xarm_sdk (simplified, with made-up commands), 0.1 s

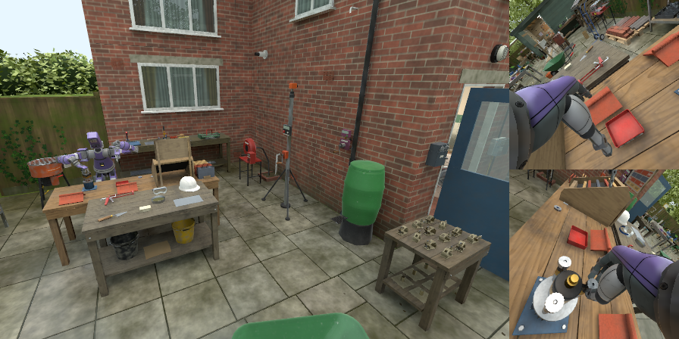R 562 -116 978, 1 0 -100, 29 96 0, 18, tips 16 30 124, 24 63 125, 6 63 125, -10 44 55. L 498 253 1098, 0 0 -100, -100 0 0, 72, tips 15 12 123, 15 -106 124, 6 -44 74, -10 -40 66. Base. Camera 4046 599 2097, -86 39 -34, 41 91 1
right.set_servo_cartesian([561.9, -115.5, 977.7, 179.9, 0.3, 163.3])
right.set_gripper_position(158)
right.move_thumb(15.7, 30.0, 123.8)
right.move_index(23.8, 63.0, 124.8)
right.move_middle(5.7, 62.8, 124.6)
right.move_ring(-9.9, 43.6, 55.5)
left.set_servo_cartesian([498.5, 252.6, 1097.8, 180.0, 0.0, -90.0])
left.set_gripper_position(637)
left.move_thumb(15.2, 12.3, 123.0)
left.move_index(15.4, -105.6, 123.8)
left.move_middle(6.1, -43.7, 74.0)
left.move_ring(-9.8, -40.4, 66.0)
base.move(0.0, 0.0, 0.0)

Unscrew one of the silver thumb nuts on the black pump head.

right.set_servo_cartesian([562.2, -114.1, 977.8, 180.2, 0.2, 191.9])
right.set_gripper_position(29)
right.move_thumb(15.7, 35.5, 122.9)
right.move_index(23.3, 60.4, 124.3)
right.move_middle(5.7, 60.2, 124.1)
left.set_servo_cartesian([498.5, 252.9, 1097.5, 180.0, 0.0, -90.0])
left.move_thumb(15.1, 12.0, 123.1)
left.move_index(15.7, -105.7, 124.2)
left.move_middle(6.1, -43.7, 73.9)
left.move_ring(-9.8, -40.4, 65.9)
